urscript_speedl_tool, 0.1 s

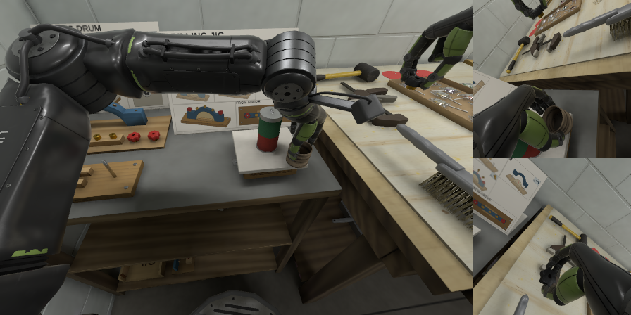R 390 151 396, 0 100 -1, -10 1 99, 27, tips 14 24 125, 23 67 125, 6 65 126, -10 43 55, -22 42 50. L 148 277 310, 0 100 0, -68 0 -73, 48, tips 15 -17 124, 21 -80 125, 4 -80 125, -12 -80 122, -28 -80 109. Base. Head 7 45. Camera 321, 0 70 71, 100 0 0

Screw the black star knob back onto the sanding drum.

speedl(in_tool([0.000, 0.000, 0.000, 0.00, 0.00, 0.00]), a=5) # right
rq_move(223) # right
set_thumb([0.000, 0.000, 0.000]) # right
set_index([0.000, 0.000, 0.000]) # right
set_middle([0.000, 0.000, 0.000]) # right
set_ring([0.000, 0.000, 0.000]) # right
set_little([0.000, 0.000, 0.000]) # right
speedl(in_tool([0.000, 0.000, 0.000, 0.00, 0.00, 0.00]), a=5) # left
rq_move(167) # left
set_thumb([0.005, 0.015, 0.001]) # left
set_index([0.000, -0.028, 0.001]) # left
set_middle([0.000, -0.033, 0.001]) # left
set_ring([0.000, -0.013, 0.000]) # left
set_little([0.000, -0.014, 0.002]) # left
set_base([0.000, 0.000, 0.00])
set_head([0.00, 0.00])
